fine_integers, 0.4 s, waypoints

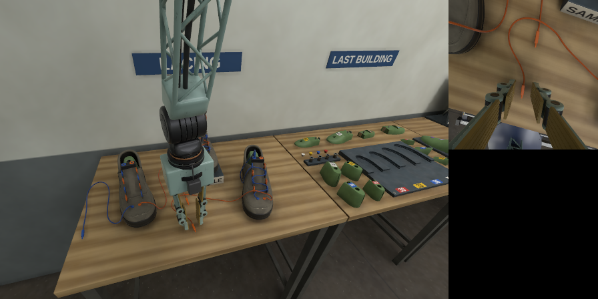R 720 141 37, -1 -1 -100, 16 -99 0, 34. Camera 305 176 585, 79 -25 -56, -28 -96 3
71968,14063,3719,31272,2465,-122,3402

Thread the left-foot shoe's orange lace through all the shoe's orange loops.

73281,14262,3862,31277,2458,-37,3404
